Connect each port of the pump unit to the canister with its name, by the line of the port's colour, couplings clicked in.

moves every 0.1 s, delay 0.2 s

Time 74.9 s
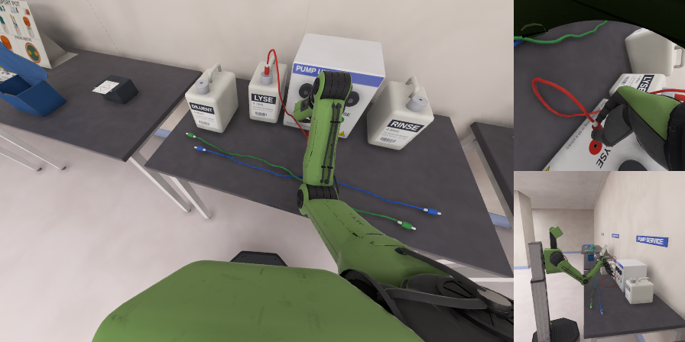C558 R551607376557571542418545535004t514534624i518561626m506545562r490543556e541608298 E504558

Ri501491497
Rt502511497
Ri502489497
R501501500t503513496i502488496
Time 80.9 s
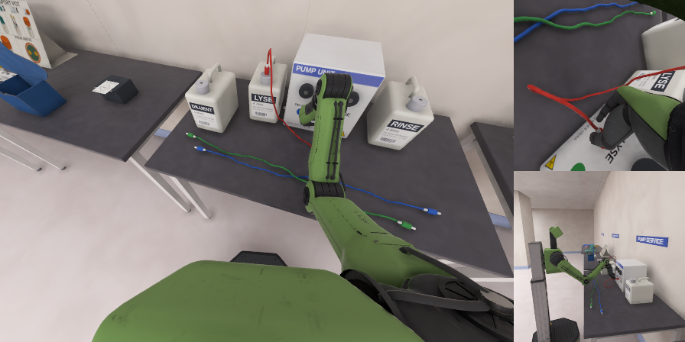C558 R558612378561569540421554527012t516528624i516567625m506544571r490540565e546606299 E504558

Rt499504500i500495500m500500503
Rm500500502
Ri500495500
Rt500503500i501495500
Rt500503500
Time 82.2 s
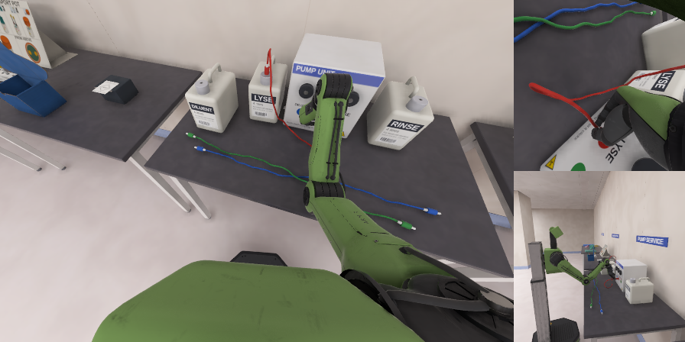C558 R558612378561569540421554527000t516536624i516554624m506544571r490540563e546607299 E504558

Rt501513496i502488496m500500497r500500497
Rt500511497i501490497m500500497
R500499500t500509497i500492497m500500497r500501497
R500499502t500507498i501494498m500500497
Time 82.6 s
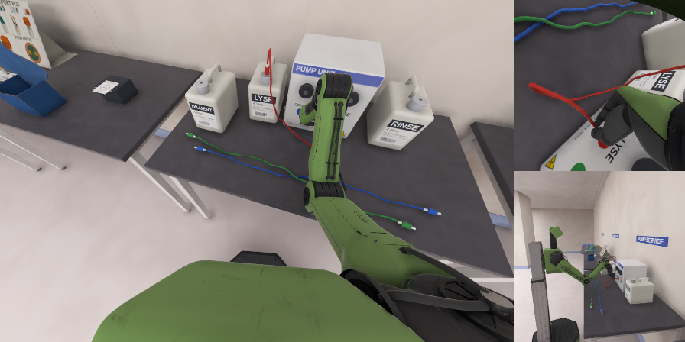C558 R558612378561569540421554527000t516535624i517553625m506544567r490541559e546607299 E504558

R500499503t500506499i501496499m500501498
R501499504t500504499i500497499m500501500r500501500
R501500506t500504499i500498499m500500502r500500502
R501500507t499503499m500499504r500500503
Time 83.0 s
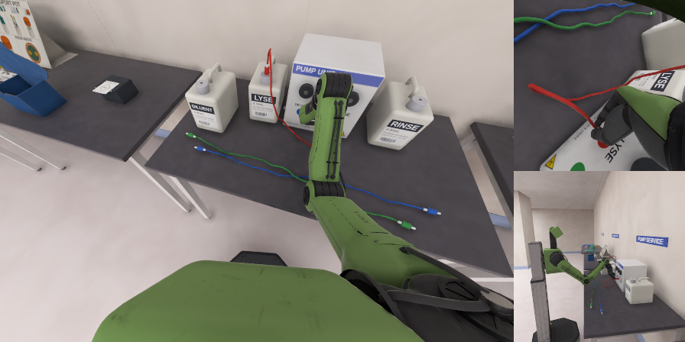C558 R558612379561569539421554527000t516535624i517554625m506544564r490542557e546606300 E504558

R501500507i500499500m500499504r500499503
R502500505t498503499m500500504r500499503
Ri500499500r500499503
Rt498502500m500500502
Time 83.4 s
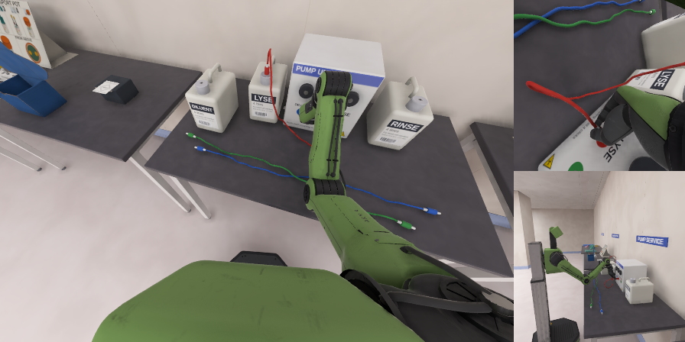C558 R558612380561569539421555527000t517534624i516554625m506543569r490541561e546605301 E504558

Rm500500502r500500502
R501500504
hold
Ri499500500m500500501
R501501505t498503499i499501500m500500501r500500501
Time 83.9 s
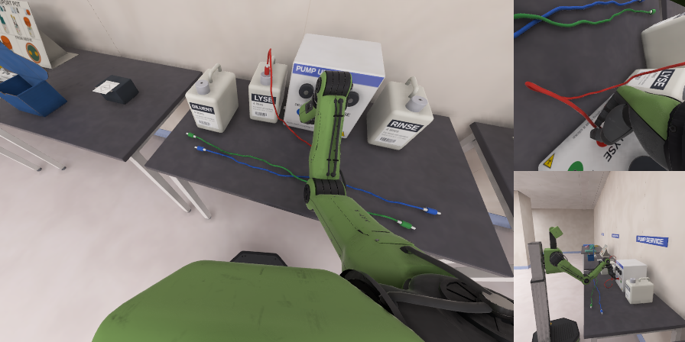C558 R558612380561569539421555527000t517534625i517554625m506544572r490541564e546605301 E504558

R501501506i499502500m500500502r500500502
R502500508t498503499
R503499509t497503500i499502501
R504499510501500499500t497505498i500497499
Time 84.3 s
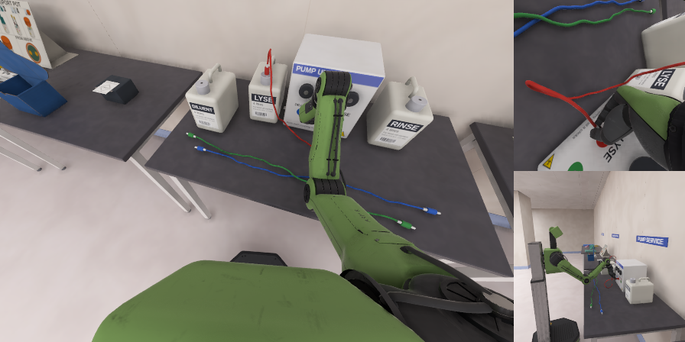C558 R558612381561569539421555527000t518535625i516555625m506544574r490540566e546605301 E504558

R505500511t498512496i502490497m500500498r500500498
R505500512t499516494i503486494m500500497r500500497
R504499510i502487495m500500497
Rm500500497r500500497
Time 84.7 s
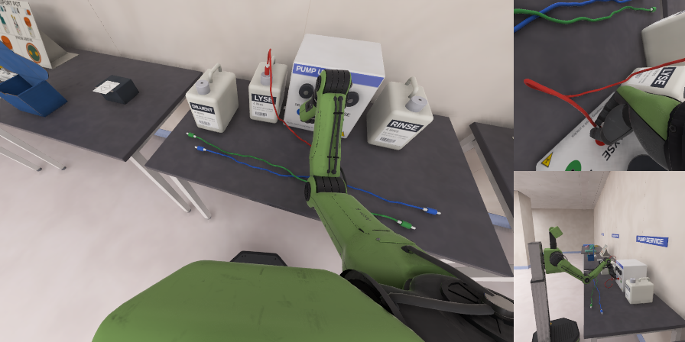C557 R559612383561569539421555527000t519535624i518554625m506544572r490541564e546604302 E504558

Rt498519493i501485493m500500497r500500497
Rm500500497
Rm500500497r500500497
Rt498521492i502483493m500500497
Rt499523491i503482492m500500497r500501497
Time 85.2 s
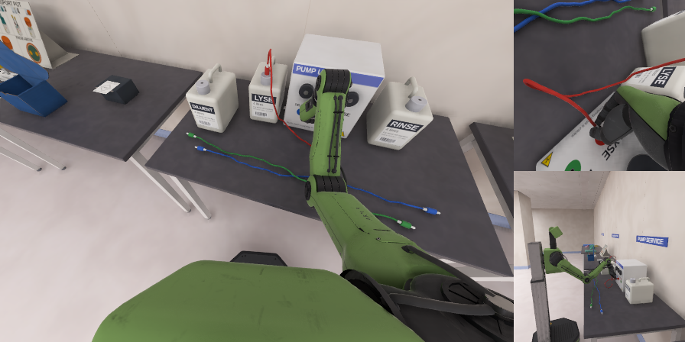C557 R559612383561569538421555526000t519536624i517553624m507544568r490541560e547604303 E504558

R503499510i503481491m500500497
R503499509t499522491i503483492m500501498r500501498
R503498507t499520493i503486494m500501498r500501499
R502499504t499518494i502487495
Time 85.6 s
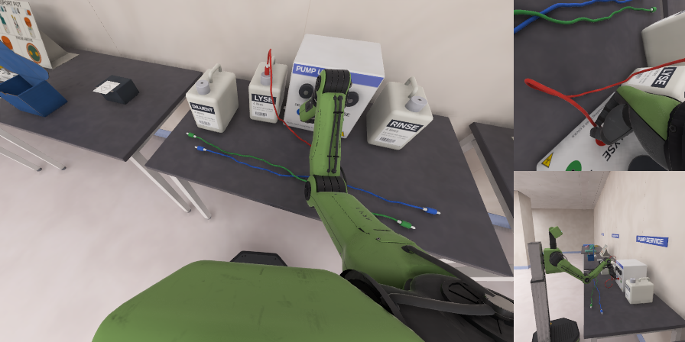C557 R559613383561569538421555526000t518536624i517552624m507544564r490542557e546604303 E504558

R500500501502500500500t498516494i501488495r500501499
R499500498t497515495i500489495
R498500496t498512496i501491497
R497500495t499510497i501492498
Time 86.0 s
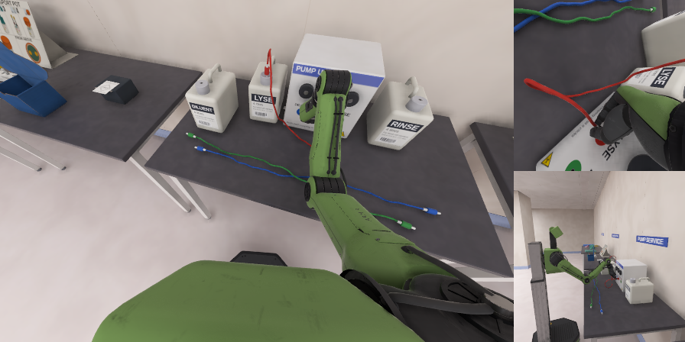C558 R558612381561569540421555527000t517536624i517554625m507545563r490543556e546605301 E504558

R496500494t500509497i501493498
R497499495t501508498i501494498m500500501r500500501
R498499496499500500500t502507498i501496498m500500502r500500502
Rt502506499i501497499m500499503r500499503
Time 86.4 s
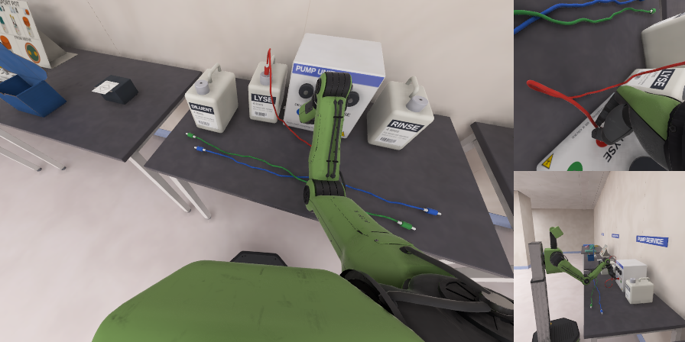C558 R558612380561569540421554527000t514535624i516554625m507545563r490543555e545606299 E504558

Rt501505499m500499504r500499503
Ri500498500m500499504r500499503
R500500500t502503499i500499500m500500502r500499503
R500500503t501499500i499504500m500500504r500499504
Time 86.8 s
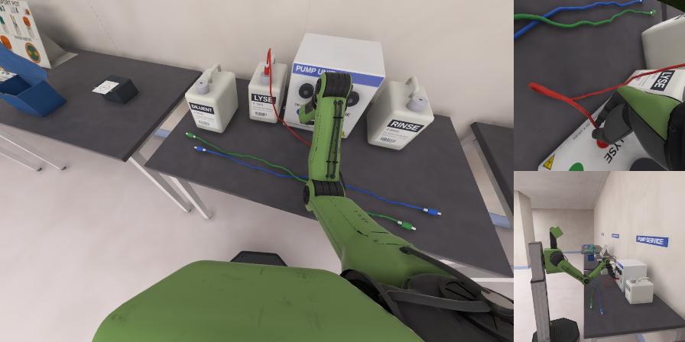C558 R558612379561569540420554527000t514535625i517555625m507544567r490542559e545606299 E504558

R500500504t502494500i499510500m500500505r500499505
Rt501492500i499512500m500500502r500499505
Rt500493500m500500502
R500500500i499504500m500500502r500500501
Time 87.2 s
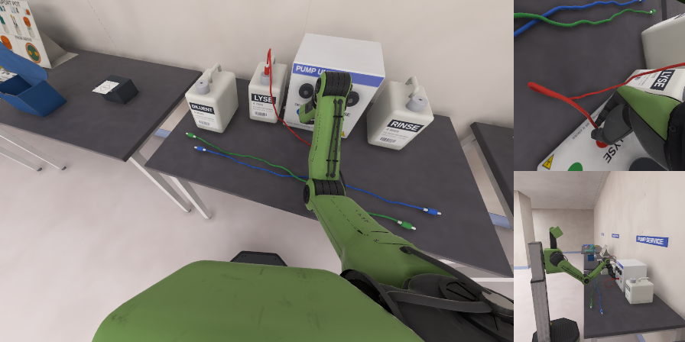C558 R558612380561569540421554527005t515532625i516561626m507544572r490540564e546605300 E504558

R498497498
R494491495500500501500
R489484492501500502500
R486478490502499503500
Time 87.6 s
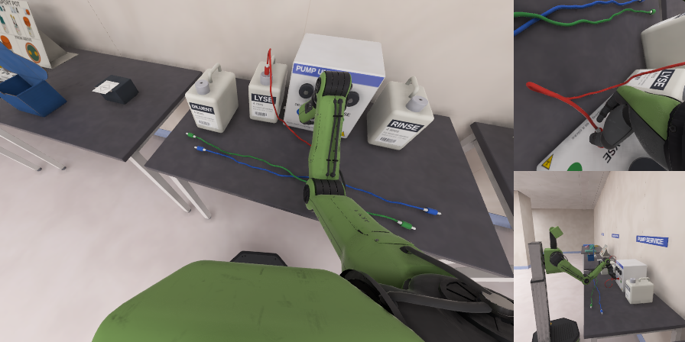C558 R557612380560569540420554527014t515527625i515567626m507544574r490540566e545605300 E504558

R488475487503500503500
R497475486507504503500
R509478487508509503500
R523484489507514502500
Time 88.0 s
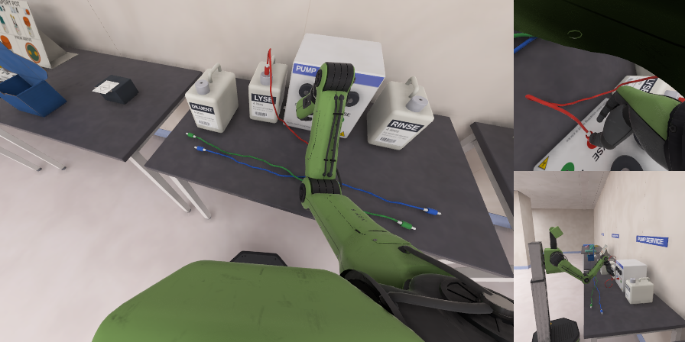C558 R552602375558570543418550530014t515527625i515567626m507544574r490540566e542605300 E504558

R532487492506517502500
R535489491505518502500
R535488490506517501500
R535489489506517501500
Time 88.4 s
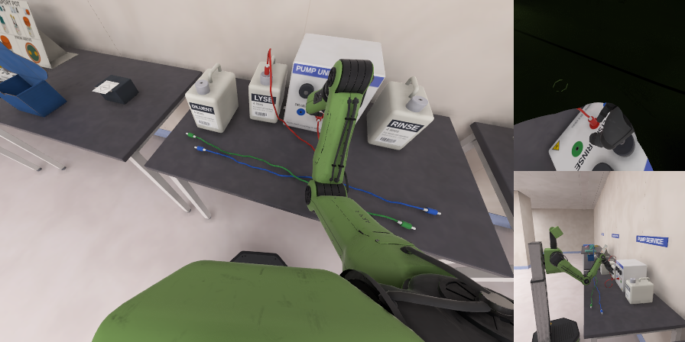C558 R563595370564568537425542551014t515527625i515567626m507544574r490540566e551606299 E504558

R536490487505518501500
R537491486505518501500
R536493484506517501500
R536494483506517500500
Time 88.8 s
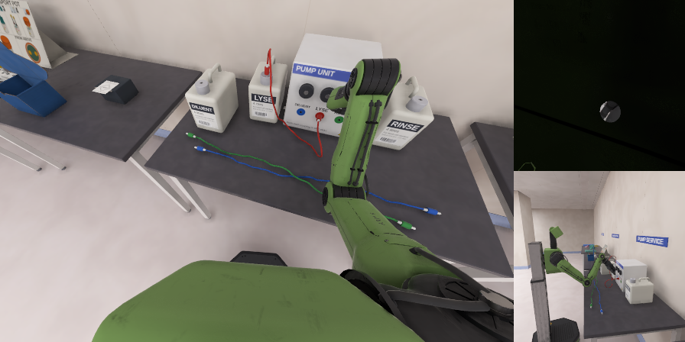C558 R578590365570567525441535573014t515527625i515567626m507544574r490540566e563606297 E504558

R536496480505518500500
R535499478505518500500
R533502476505518500500
R531504474506517500500
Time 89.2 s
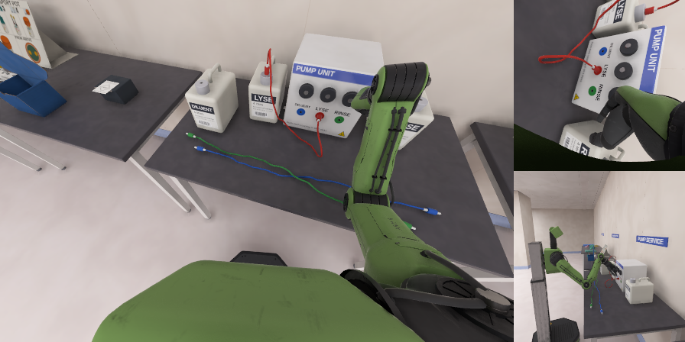C558 R594588356574566511462528588014t515527625i515567626m507544574r490540566e577606290 E504558

R528508471506517499500
R526512468506517499500
R523516464507517499500
R520521461507517499500
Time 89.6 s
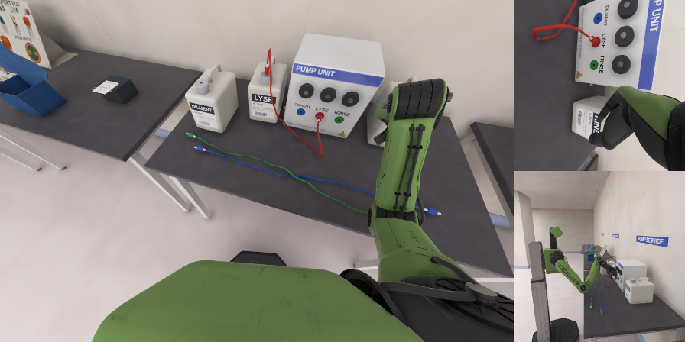C558 R607591344576565497487520597014t515527625i515567626m507544574r490540566e590607277 E504558

R517524458507517500500
R514525458506516500500
R513526457506516500500
R513526457506516500500
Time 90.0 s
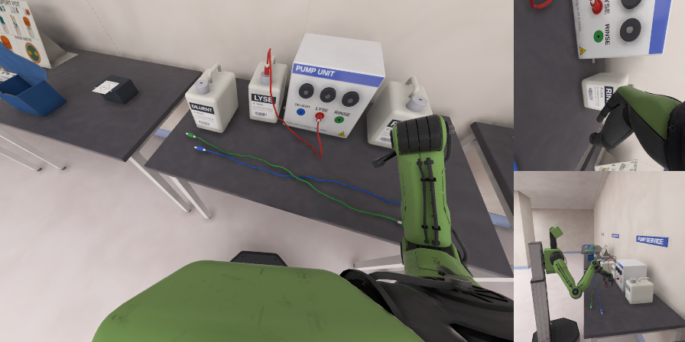C558 R615600326574566485512509599014t515527625i515567626m507544574r490540566e604606254 E504558

R513524459505515499500
R513521463505514499500
R512518468505513499500
R510514473505511499500
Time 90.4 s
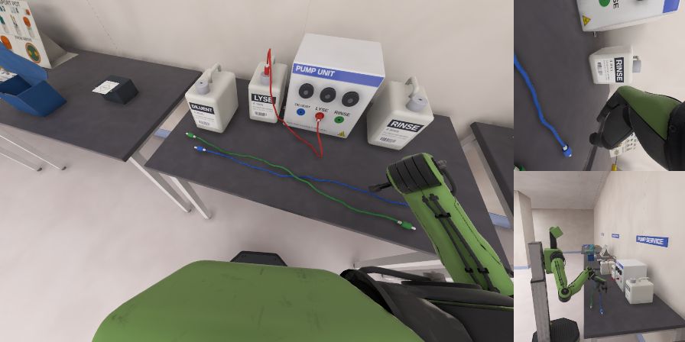C558 R621611308570566475534500594014t515527625i515567626m507544574r490540566e616593233 E504558

R507509481504508499500
R504504491
hold
hold
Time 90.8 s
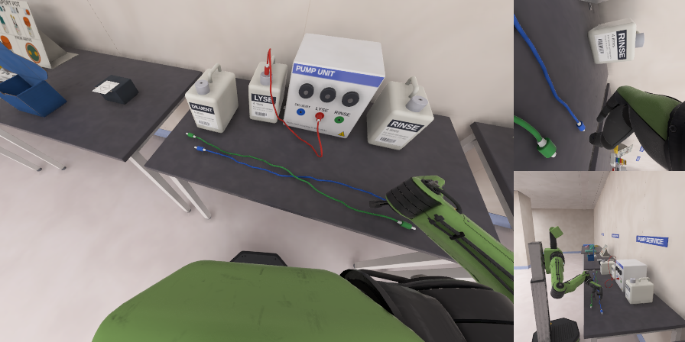C558 R625616297568567470546493588014t515527625i515567626m507544574r490540566e621583228 E504558

hold
B500500509
R500500500500500500500 B500500526
R499499501 B500500544
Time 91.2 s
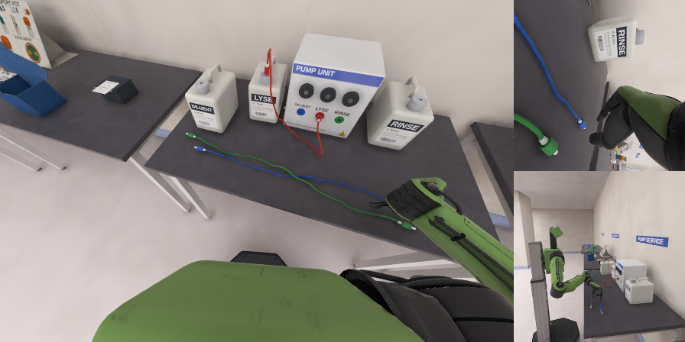C558 R625616297568567469547493588014t515527625i515567626m507544574r490540566e621583229 E504558

R499499502 B500500554
B500500556
B500500549
B500500534
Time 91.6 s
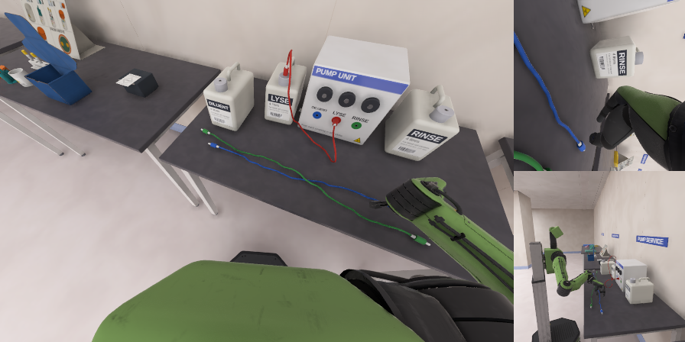C558 R625616297568567469547493588014t515527625i515567626m507544574r490540566e620583230 E504558

B499500514
R500500499 B490500498
B475500489
B462501485
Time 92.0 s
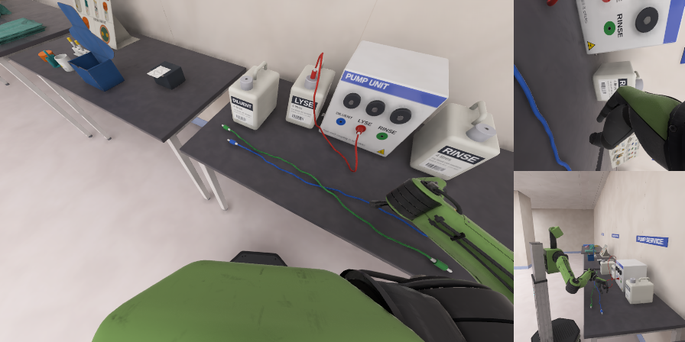C558 R625616297568567469547494588014t515527625i515567626m507544574r490540566e621583226 E504558

B455501483
B456501485
B466500489
R500501502 B482500494
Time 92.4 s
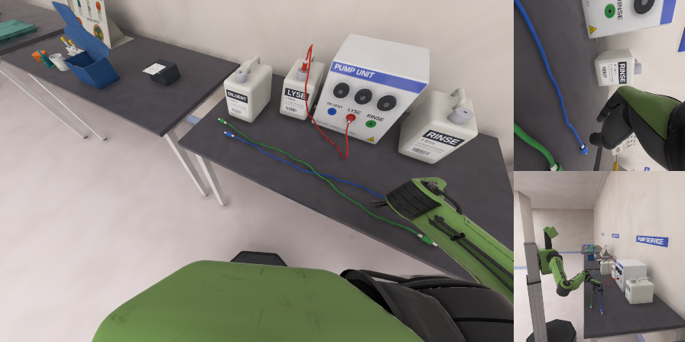C558 R625616298568567469547493588014t515527625i515567626m507544574r490540566e620583226 E504558

hold
hold
hold
hold
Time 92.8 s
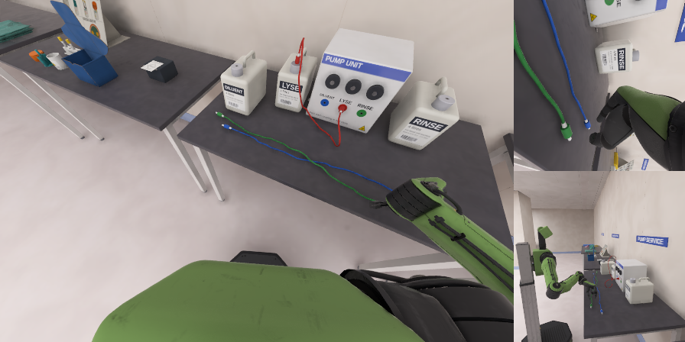C558 R625616297568567470546493588014t515527625i515567626m507544574r490540566e621583228 E504558

R499497495502503500500
R499496494503505500500
R500498492504506500500
R501502490504507500500
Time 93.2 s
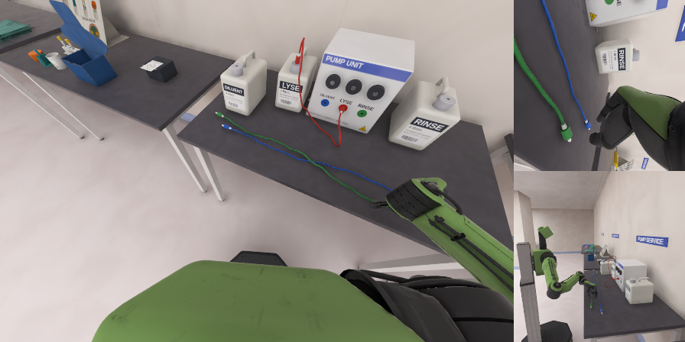C558 R625616296567567469549492587014t515527625i515567626m507544574r490540566e621583228 E504558

R500506489502506501500
R500509491500505502500
R499507495
hold
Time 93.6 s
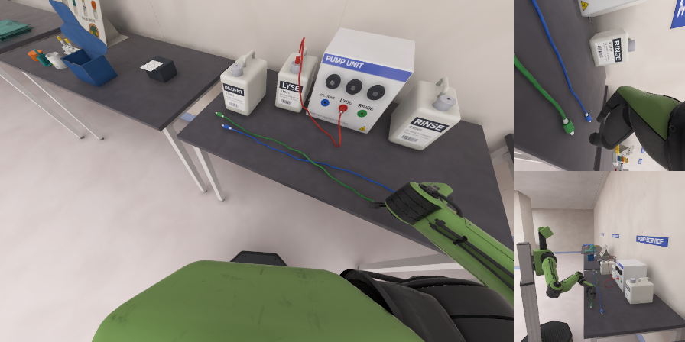C558 R625617292563569466557489582014t515527625i515567626m507544574r490540566e621582227 E504558

hold
hold
R500508503499500502500
R499516506498499505500
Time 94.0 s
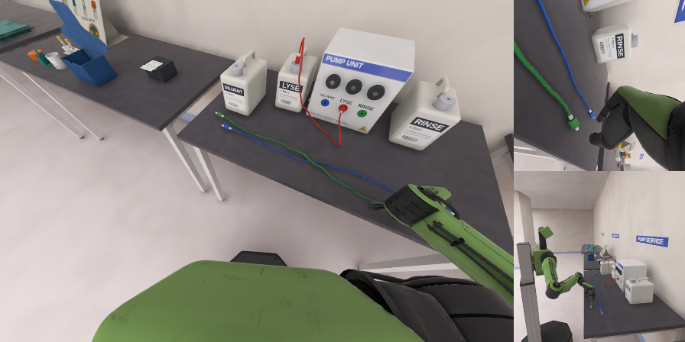C558 R625619291562570464558490581014t515527625i515567626m507544574r490540566e621582226 E504558

R498519508497499506500
R498520507498499506500
R498519505499498505500
R499515502500498503500
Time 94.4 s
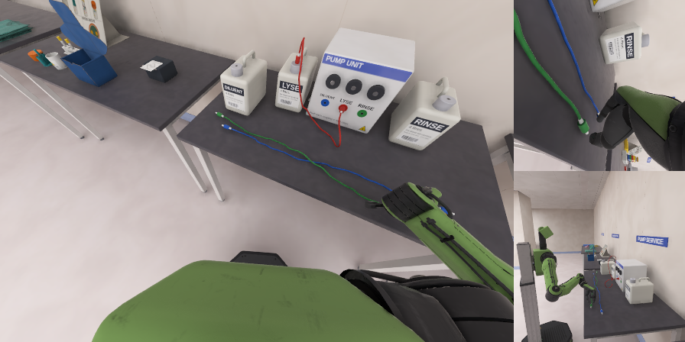C558 R624625294557573463558496582014t515527625i515567626m507544574r490540566e617589226 E504558

R500512500500499502500
R501510499500500502500
hold
hold
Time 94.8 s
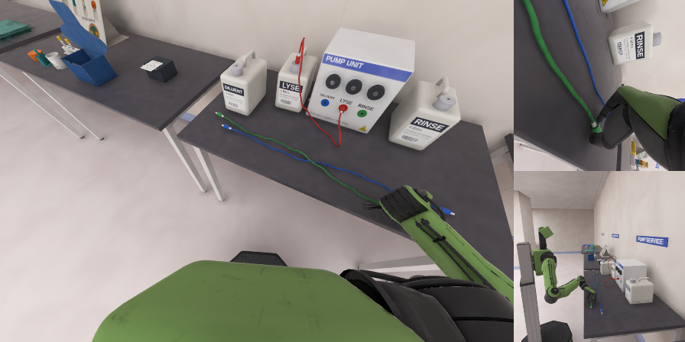C558 R624632294554575463556500583014t514527625i515567626m507544574r490540566e615593224 E504558

R500502500
hold
Rt502507500i501495500
Rt501507500i501494500
Rt501508500i501493500
Rt501503499i501495499
